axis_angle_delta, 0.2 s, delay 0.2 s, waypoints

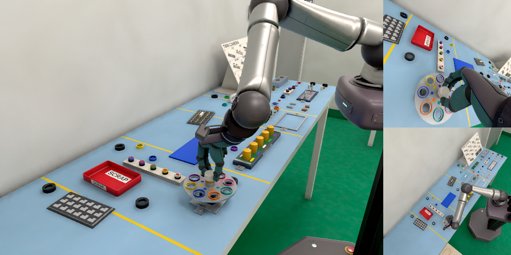R 502 289 89, 0 0 -100, 68 -73 0, 21, tips 13 27 124, 24 64 126, 6 62 125, -10 43 56, -22 42 51. Base. Camera 420 962 517, 18 -90 -41, -98 -19 0

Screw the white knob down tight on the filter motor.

position: 0.2 0.5 0.0; rotation: 0.00 -0.01 -1.00 64.3; gripper: 0.7; thumb: 0.7 2.0 -0.6; index: -0.2 -1.0 -0.3; middle: 0.0 -0.7 -0.3; ring: 0.0 0.0 0.1; little: 0.1 -0.2 0.2
base: 0.0 0.0 0.0
